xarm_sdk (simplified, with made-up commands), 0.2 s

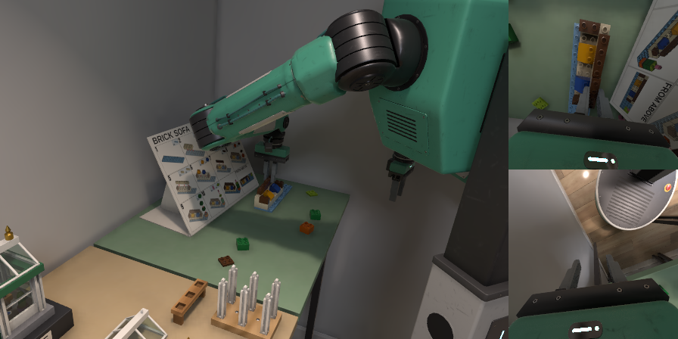R 350 -197 83, -1 0 -100, -51 86 0, 50. L 594 147 69, 0 0 -100, 70 71 0, 15. Base. Camera -521 694 608, 85 -37 -38, -37 -93 7
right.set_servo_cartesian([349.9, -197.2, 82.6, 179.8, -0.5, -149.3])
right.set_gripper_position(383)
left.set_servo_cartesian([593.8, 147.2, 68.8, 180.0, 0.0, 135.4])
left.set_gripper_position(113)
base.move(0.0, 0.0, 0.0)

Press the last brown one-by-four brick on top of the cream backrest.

right.set_servo_cartesian([350.4, -196.9, 82.6, 179.8, -0.5, -149.3])
left.set_servo_cartesian([591.0, 145.9, 65.8, 179.9, 0.0, 135.4])
left.set_gripper_position(59)
